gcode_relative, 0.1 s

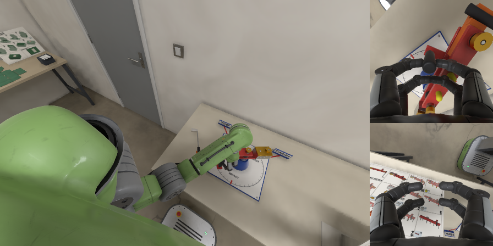R 215 -648 243, 0 0 -100, -30 95 0, 28, tips 18 -22 130, 18 22 130, -18 22 130, -18 -22 130. L 437 0 170, 1 1 -100, 61 80 1, 17, tips 18 12 131, 18 -20 130, -18 -5 129, -18 5 129. Base. Camera 95 38 854, 52 31 -79, 51 -86 0

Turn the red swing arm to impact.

T1 G91 G1 X0.0 Y0.0 Z0.0 A0.0 B0.0 C0.0 S28.4
T2 G91 G1 X-5.8 Y-9.9 Z1.0 A0.0 B0.2 C4.2 S1.5
